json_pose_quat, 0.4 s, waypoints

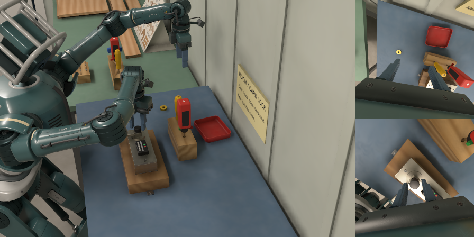R 380 68 976, 0 0 -100, 96 -29 0, 35. L 532 321 1116, 0 0 -100, 31 -95 0, 74. Base. Camera 622 -1318 1932, -6 83 -55, 100 5 -2
{"right": {"position": [0.380, 0.068, 0.976], "rotation": [0.001, -0.804, -0.595, -0.001], "gripper": 0.035}, "left": {"position": [0.532, 0.321, 1.116], "rotation": [0.001, 0.988, 0.155, 0.000], "gripper": 0.074}, "base": [0.000, 0.000, 0.000]}

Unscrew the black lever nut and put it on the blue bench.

{"right": {"position": [0.380, 0.068, 0.975], "rotation": [0.000, -0.856, -0.517, -0.001]}, "left": {"position": [0.532, 0.321, 1.115]}}
